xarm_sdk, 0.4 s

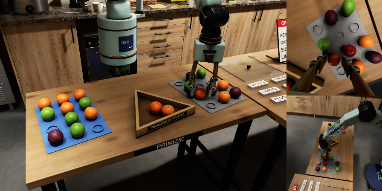R 932 -50 47, 0 0 -100, 64 77 0, 67. Base. Camera 1545 -789 591, -70 47 -53, 55 84 2
arm.set_servo_cartesian([932.4, -50.1, 46.7, -180.0, 0.1, 140.0])
arm.set_gripper_position(324)
base.move(0.0, 0.0, 0.0)

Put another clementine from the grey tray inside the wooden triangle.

arm.set_servo_cartesian([931.6, -50.0, 43.3, -180.0, 0.1, 140.0])
arm.set_gripper_position(232)
base.move(0.1, 0.2, 0.0)
